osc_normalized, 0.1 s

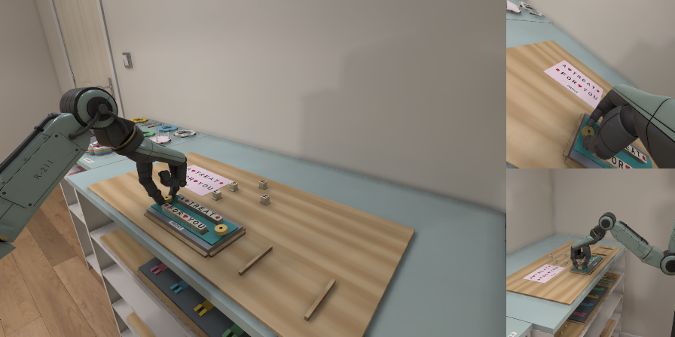R 289 427 907, 0 1 -100, 60 80 0, 6, tips 14 39 148, 22 74 149, 8 52 81, -13 49 72. Base. Camera 558 -117 1220, -9 91 -40, 100 10 -1

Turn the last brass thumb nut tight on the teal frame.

[0.000, -0.003, -0.001, -0.008, 0.000, -0.129, 1.00, 0.011, 0.010, 0.001, 0.000, 0.000, 0.000, 0.001, 0.000, -0.014, 0.000, 0.001, -0.010, 0.000, 0.000, 0.000]
